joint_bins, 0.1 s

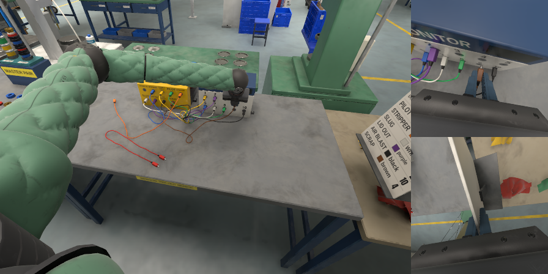R joints 107 66 -98 95 -72 92 22, 775 -479 379, -3 20 -98, 13 -97 -20, 4. L joints 87 36 -103 94 55 -65 77, 931 152 115, 51 7 -86, 13 -99 0, 12. Torso joints 767. Base. Head 19 45. Camera 144 23 669, 66 24 -71, 33 -94 -1

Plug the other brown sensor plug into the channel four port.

128 128 128 128 128 128 128 0 128 128 128 127 127 129 127 0 128 128 128 128 128 128
